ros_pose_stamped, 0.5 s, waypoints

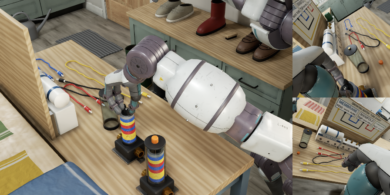R 450 -401 344, 0 0 -100, 99 -16 0, 119, tips 21 -14 152, 30 130 154, 6 130 155. L 822 -44 185, 2 0 -100, -41 91 0, 13, tips 32 -41 152, 28 -77 155, 6 -71 153. Camera 1127 786 859, -34 -74 -59, -89 45 -5
right_pose: {position: {x: 0.4505, y: -0.4012, z: 0.3437}, orientation: {x: 0.763, y: 0.647, z: 0.000, w: 0.002}}
right_gripper: {position: 0.1190}
right_thumb: {thumb_x: 0.0213, thumb_y: -0.0136, thumb_z: 0.1519}
right_index: {index_x: 0.0299, index_y: 0.1296, index_z: 0.1536}
right_middle: {middle_x: 0.0057, middle_y: 0.1303, middle_z: 0.1545}
left_pose: {position: {x: 0.8220, y: -0.0440, z: 0.1848}, orientation: {x: -0.210, y: 0.978, z: 0.000, w: 0.009}}
left_gripper: {position: 0.0131}
left_thumb: {thumb_x: 0.0320, thumb_y: -0.0406, thumb_z: 0.1525}
left_index: {index_x: 0.0285, index_y: -0.0774, index_z: 0.1549}
left_middle: {middle_x: 0.0057, middle_y: -0.0708, middle_z: 0.1529}

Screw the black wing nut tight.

right_pose: {position: {x: 0.4504, y: -0.4013, z: 0.3436}, orientation: {x: 0.763, y: 0.647, z: 0.000, w: 0.002}}
right_thumb: {thumb_x: 0.0212, thumb_y: -0.0135, thumb_z: 0.1519}
right_index: {index_x: 0.0300, index_y: 0.1295, index_z: 0.1536}
left_pose: {position: {x: 0.8211, y: -0.0449, z: 0.1856}, orientation: {x: -0.198, y: 0.980, z: 0.000, w: 0.008}}
left_gripper: {position: 0.0781}
left_thumb: {thumb_x: 0.0202, thumb_y: -0.0077, thumb_z: 0.1534}
left_index: {index_x: 0.0298, index_y: -0.1063, index_z: 0.1548}
left_middle: {middle_x: 0.0057, middle_y: -0.1063, middle_z: 0.1540}
